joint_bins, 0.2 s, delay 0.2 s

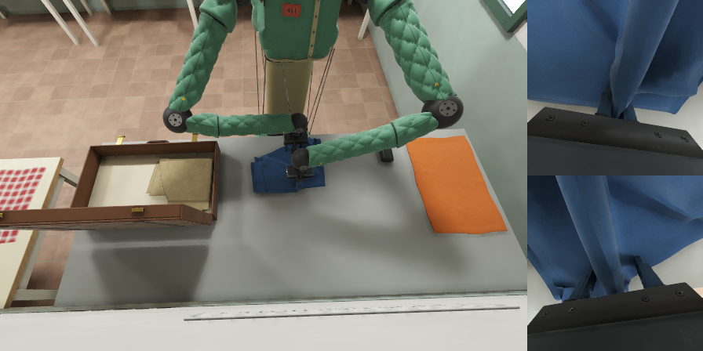R joints 51 33 -99 123 46 -84 93, 428 -9 821, 0 1 -100, 3 -100 -1, 66. L joints 70 26 -109 105 64 -69 -92, 609 -6 820, 0 0 -100, -3 100 0, 11. Torso joints 858. Base. Camera 1096 -155 1894, -44 -1 -90, 2 100 -2

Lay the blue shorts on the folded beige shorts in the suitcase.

128 128 128 128 128 128 128 136 128 128 128 128 128 128 128 15 128 128 128 128
